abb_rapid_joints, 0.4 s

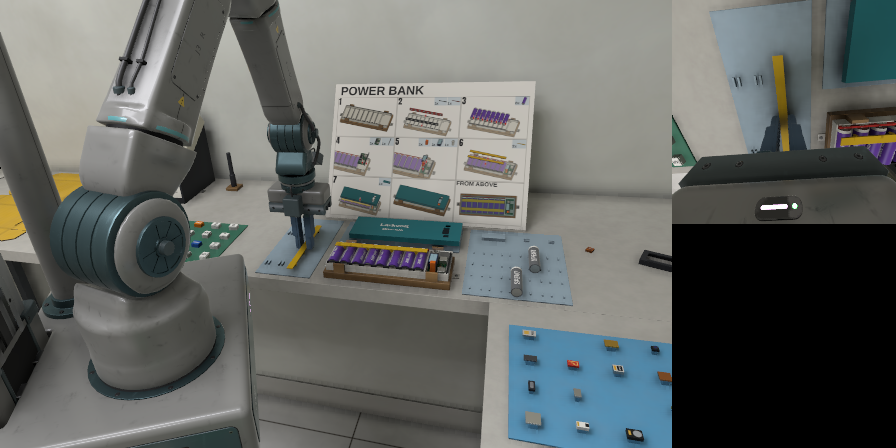R joints -51 33 7 123 -9 23 3, 284 348 19, 0 0 -100, 89 -46 0, 11. Torso joints 525. Base. Camera 221 -528 501, 13 88 -46, 98 -19 -8
MoveAbsJ [-51.3,33.4,6.8,123.5,-9.0,23.5,2.9], vmax, fine, tool0;
g_MoveTo 10.8;
Set_torso [524.7];
Set_base [0.0,0.0,0.0];

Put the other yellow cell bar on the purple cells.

MoveAbsJ [-45.3,28.1,11.1,124.1,-10.6,28.5,-7.5], vmax, fine, tool0;
g_MoveTo 0.0;
